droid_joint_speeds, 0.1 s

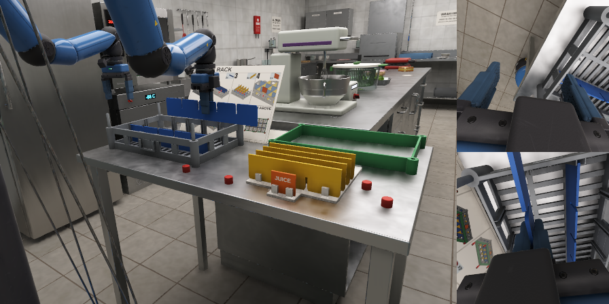R joints 0 16 87 1 -104 106, 536 -209 136, 0 1 -100, -97 26 0, 8. L joints -2 28 76 0 -104 2, 600 199 172, 0 0 -100, 0 -100 0, 94. Torso joints 845. Base. Camera -433 -648 327, 89 34 -31, 34 -94 -5

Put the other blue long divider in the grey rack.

[-0.54, 0.23, -0.36, -0.01, 0.14, 0.53, 1.00, 0.00, 0.00, 0.00, 0.00, 0.00, 0.00, 0.00, 0.000, 0.000, 0.000, 0.00]
